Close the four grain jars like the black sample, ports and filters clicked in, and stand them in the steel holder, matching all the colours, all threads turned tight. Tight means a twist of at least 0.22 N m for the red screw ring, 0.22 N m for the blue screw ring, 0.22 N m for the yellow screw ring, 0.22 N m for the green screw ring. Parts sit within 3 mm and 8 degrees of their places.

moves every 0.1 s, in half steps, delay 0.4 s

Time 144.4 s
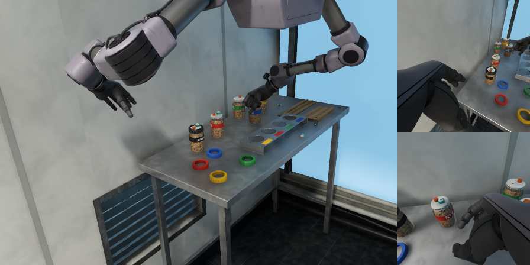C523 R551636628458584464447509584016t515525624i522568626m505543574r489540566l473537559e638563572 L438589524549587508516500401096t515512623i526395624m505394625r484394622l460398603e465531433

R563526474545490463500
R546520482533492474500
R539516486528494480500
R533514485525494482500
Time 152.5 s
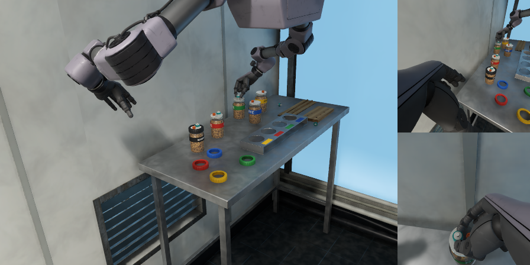C523 R542637693465581453434515574005t514531624i521559626m505545563r488543556l472540551e601560630 L438589524549587508516500401096t515512623i526395624m505394625r484394622l460398603e465531433

hold
Rt504511497i499489496
R500500500500498500500t502505499i500495499
Rt499500500i500501500
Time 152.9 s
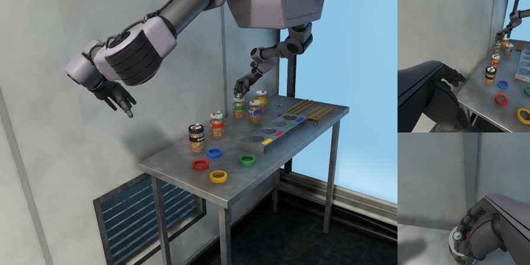C523 R542637693465581453434515574005t514531624i521559626m505545563r488543556l472540551e600560630 L438589523549587508516500401096t515512623i526395624m505394625r484394622l460398603e465531433

Rt499499500
hold
Rt500499500i500501500
Rt500498500i500502500
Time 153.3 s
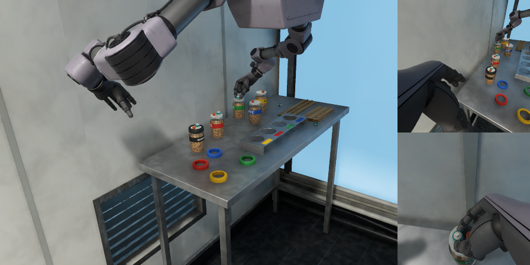C523 R542637693466581452434515573006t515531625i522560626m505545563r488543556l472540551e600560630 L438589524549587508516500401096t515512623i526395624m505394625r484394622l460398603e465531433

Rt501494500i501507500m500499502r500499502l500499502
Rt501496500i501508500m500499506r500499505l500499504
Rt501498500m500499508r500499505l501498505
R500498500t500502500i500505500m500499507r500499505l500499505
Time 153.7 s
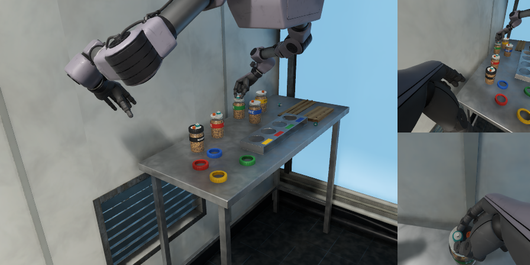C523 R542637693466581452434515573009t514529625i522561626m505545563r488543556l472540551e600560630 L438589524549587508516500401096t515512623i526395624m505394625r484394622l460398603e465531433

R500490500t500500499i500505500m500500505r500499505l500499504
R500480500t500499500i500502500m500500503r500499504l500500503
R500470500501504499500i500499500m500501502r500499503
R503466497503510497500i500497500l500500501
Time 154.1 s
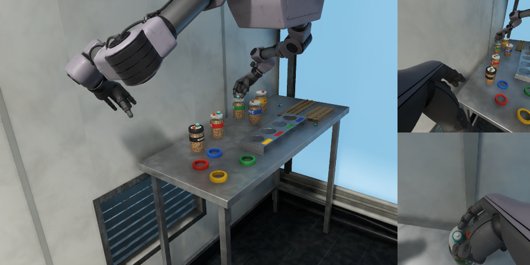C523 R542637693466581452434515573015t515525625i522568626m505543569r488542561l473538555e600560630 L438589524549587508516500401096t515512623i526395624m505394625r484394622l460398603e465531433

R510468488507524490500m500500501
R515470478515538483500
R519476465518548481500
R520482460521556478500
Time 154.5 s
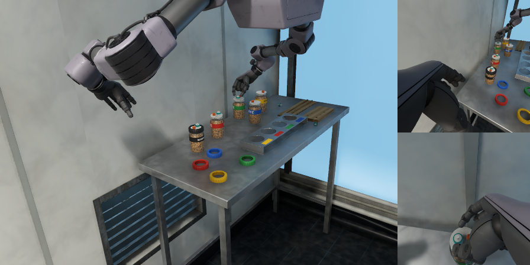C523 R542633693465582454435515575017t515525625i523570626m505543573r489540565l473538559e607561628 L438589524549587508516500401096t515512623i526395624m505394625r484394622l460398603e465531433

R520490460518560475500
R520496462515560472500
R519498468511560471500
R519502465508562468500
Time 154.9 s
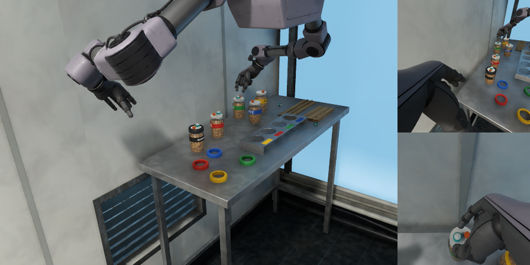C523 R546627689466590472461513591016t515524625i522568626m505543574r489540566l473538559e620565612 L438589524549587508516500401096t515512623i526395624m505394625r484394622l460398603e465531433

R519502465504562466500
R519504465500560465500
R521504467495558466500
R521504464493558466500
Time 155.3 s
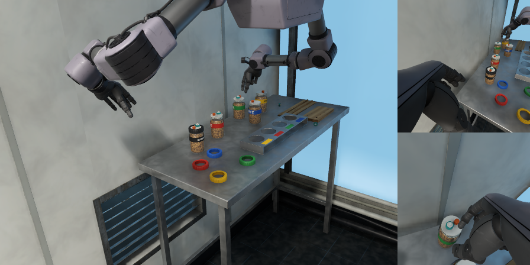C523 R551626682478597494505507600016t515524625i522568626m505543574r489540566l473538559e612574596 L438589524549587508516500401096t515512623i526395624m505394625r484394622l460398603e465531433

R519504468491550473500
R516504474491538478500
R510504485493522487500
R504502493496510493500
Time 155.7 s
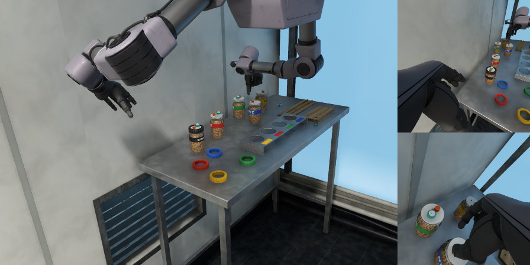C523 R556626675499600499547501588016t515524625i522568626m505543574r489540566l473538559e596578590 L438589523549587508516500401096t515512623i526395624m505394625r484394622l460398603e465531433

hold
hold
hold
B501494500
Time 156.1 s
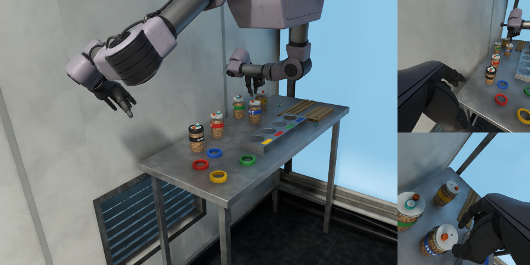C523 R560627671511599493567498575016t515524625i522568626m505543574r489540566l473538559e589578591 L438589523549587508516500401096t515512623i526395624m505394625r484394622l460398603e465531433

B502484500
B503472500
B505461500
B506451500
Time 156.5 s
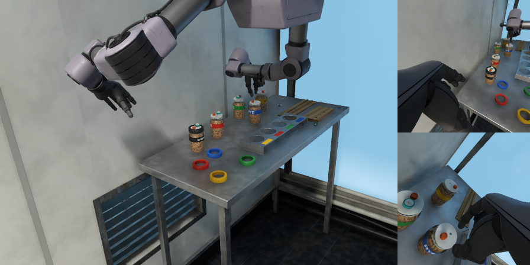C523 R560627671512599493567498574016t515524625i522568626m505543574r489540566l473538559e589578592 L438589524549587508516500401096t515512623i526395624m505394625r484394622l460398603e466531434

R503498503 B507444499
B507437499
B508434500
B508432500
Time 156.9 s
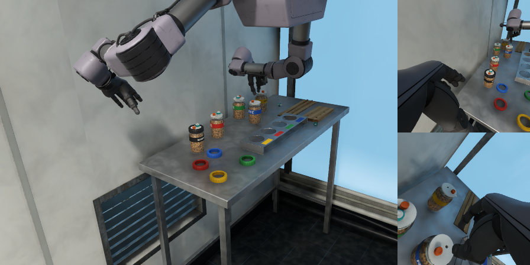C523 R567627681512599493567498574016t515524625i522568626m505543574r489540566l473538559e597578604 L445589534549587508516500401096t515512623i526395624m505394625r484394622l460398603e474531446

B509432500
B508434499
B508438500
B507445500
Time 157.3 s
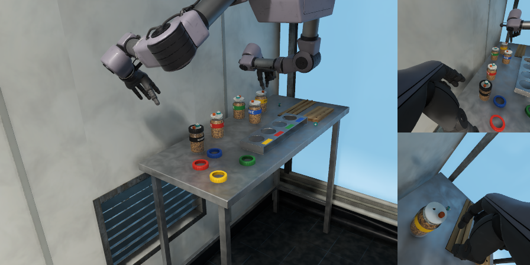C523 R582627703512599493567498574016t515524625i522568626m505543574r489540566l473538559e613578627 L460589556549587508516500401096t515512623i526395624m505394625r484394622l460398603e489531469

B506454500
B504464499
B503474500
B502486500
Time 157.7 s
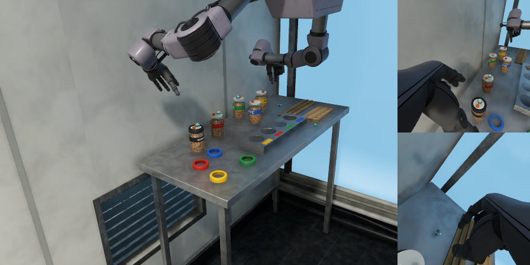C523 R597627726512599493567498574016t515524625i522568626m505543574r489540566l473538559e628578649 L475589579549587508516500401096t515512623i526395624m505394625r484394622l460398603e504531491

hold
hold
hold
hold
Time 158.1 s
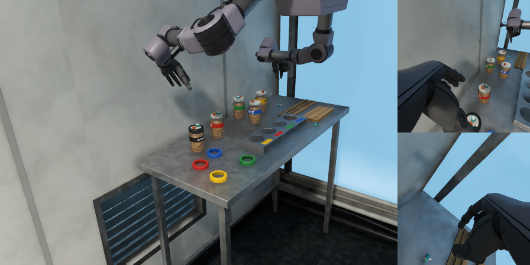C523 R606627738512599493567498574016t515524625i522568626m505543574r489540566l473538559e635578659 L484589592549587508516500401096t515512623i526395624m505394625r484394622l460398603e511531501

hold
R499514496
R497530491
R496552487
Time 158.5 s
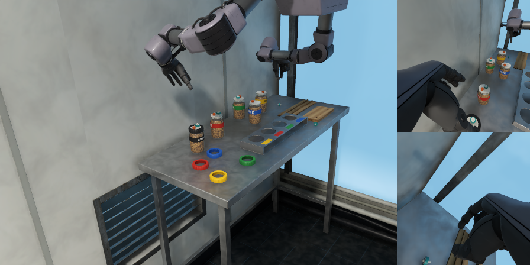C523 R605627738512599493567498574016t515524625i522568626m505543574r489540566l473538559e634578659 L483589591549587508516500401096t515512623i526395624m505394625r484394622l460398603e510531501

R495566486
R494582481
R494586481
R495578483
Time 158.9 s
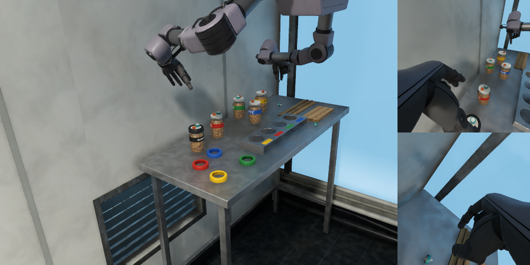C523 R605633737512599492567498574016t515524625i522568626m505543574r489540566l473538559e633579657 L483589592549587508516500401096t515512623i526395624m505394625r484394622l460398603e510531501

R496562487
R496544490
R496530493
R499516496
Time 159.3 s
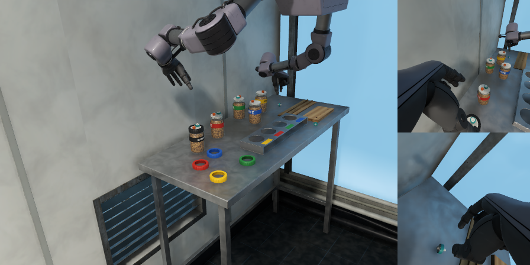C523 R604650733512599492567498574016t515524625i522568626m505543574r489540566l473538559e629579656 L483589592549587507516500401096t515512623i526395624m505394625r484394622l460398603e510531501

R500506500
hold
hold
R500500500
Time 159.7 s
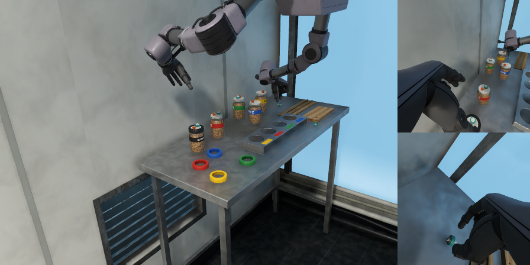C523 R603657731512599493567498574016t515524625i522568626m505543574r489540566l473538559e627579656 L483589592549587508516500401096t515512623i526395624m505394625r484394622l460398603e510531501

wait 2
R500504500501500499500
R501510499
R501516499
R503520500
R503522500
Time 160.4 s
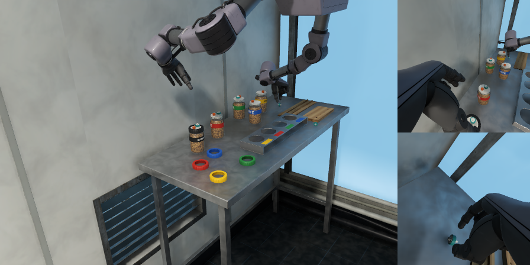C523 R603658731512599493567497574016t515524625i522568626m505543574r489540566l473538559e627579656 L483589592549587508516500401096t515512623i526395624m505394625r484394622l460398603e510531501

R503522497
R503518497
R501514499t500503500i500498500
R501508501500498500500t500506500i499495500
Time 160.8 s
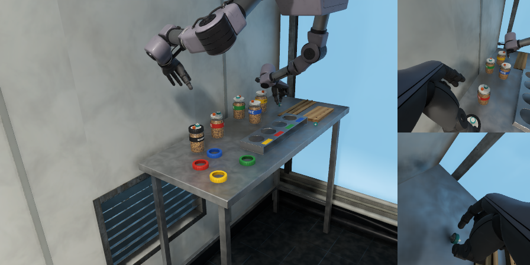C523 R604662731512599493567497574016t515524625i522568626m505543574r489540566l473538559e625578657 L483589592549587508516500401096t515512623i526395624m505394625r484394622l460398603e510531501

hold
R500500500t500506500i499495500
Rt500505500i499495500
Rt500505500i499494500
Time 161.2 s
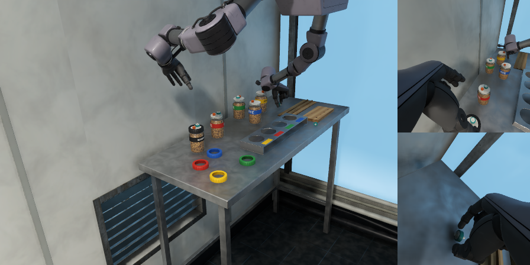C523 R604665731512599493567497575013t515527625i522566626m505543574r489540566l473538559e624578658 L483589592549587508516500401096t515512623i526395624m505394625r484394622l460398603e510531501

Rt501503499i500496499
Rt501507497i499493497m500500498r500500498l500500499
Rt502512496i499489495m500500497r500500497l500500497
Rm500500497
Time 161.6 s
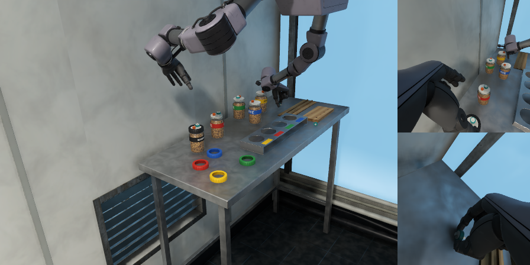C523 R604665731512599493566497575006t515531625i522562626m505543574r489540566l473538559e624578658 L483589592549587508516500401096t515512623i526395624m505394625r484394622l460398603e510531501

Rt502512497i499489496m500500497r500500497
R500498500501498501500m500500497r500500497l500500498
R500480500504496504500m500500497l500500498
R502460496507494510500m500500497r500500497l500500498
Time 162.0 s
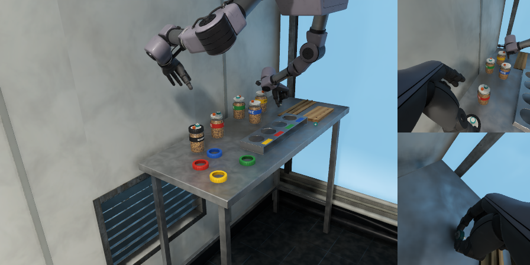C523 R604665731512599493566497575005t514532624i522561625m505543572r489540563l473538557e624578658 L483589592549587508516500401096t515512623i526395624m505394625r484394622l460398603e510531501

R498442486511488520500m500500497l500501498
R489428474515480533500
R479424454517474544500m500500497r500501498l500501498
R471428440520470553500
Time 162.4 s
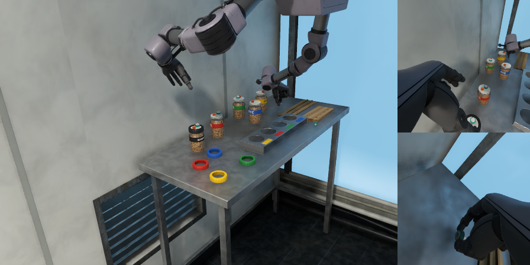C523 R604661731509600496564497576005t514532624i522561625m505543568r489540560l473538555e629579654 L483589592549587508516500401096t515512623i526395624m505394625r484394622l460398603e510531501

R463442431518468557500
R458454429515468560500m500501498r500501499l500501499
R454464425512466563500
R454472425509468563500
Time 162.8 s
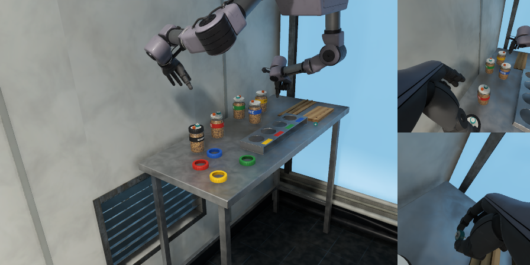C523 R599645723479598507550504587005t514532624i522561625m505543564r488541557l473539552e647578636 L483589592549587507516500401096t515512623i526395624m505394625r484394622l460398603e510531501

R457478431504470560500
R460484436500470555500
R466488447499476545500
R472492455497480538500
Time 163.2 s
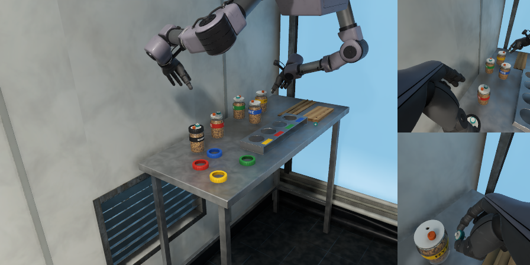C523 R588637708440580506525511596005t514532624i522561625m505544563r488542556l472540551e660571621 L483589592549587507516500401096t515512623i526395624m505394625r484394622l460398603e510531501

R476496462498484532500
R476496465496484528500
R476496465495484527500
R474496467495486524500
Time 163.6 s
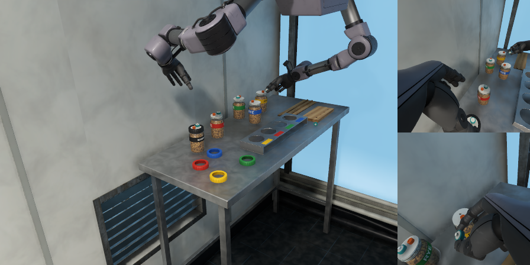C523 R580633696417556493503517599005t514532624i522561625m505544563r488542556l472540551e663568616 L483589591549587507516500401096t515512623i526395624m505394625r484394622l460398603e510531501

R476498468495486524500
R477500467494486522500
R478500468492486521500
R473508462491484522500t504512497m500501500r500501499
